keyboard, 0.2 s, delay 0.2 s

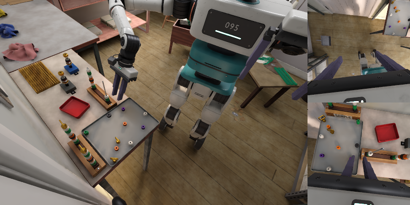R -133 575 476, -26 93 -27, -72 0 70, 31. L 338 273 294, 0 100 0, -87 0 49, 128. Base. Camera 667, 6 79 61, 100 -8 0

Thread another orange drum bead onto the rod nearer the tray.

R> d18 f9 s34
